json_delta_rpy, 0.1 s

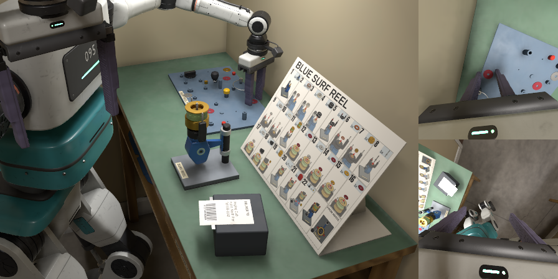R 243 -279 405, 0 0 -100, -63 -78 0, 128. L 437 537 21, 0 0 -100, -52 -85 0, 42. Base. Camera 552 -786 757, -16 81 -56, 98 20 1

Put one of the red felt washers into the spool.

{"left": {"grip": 0.02}}
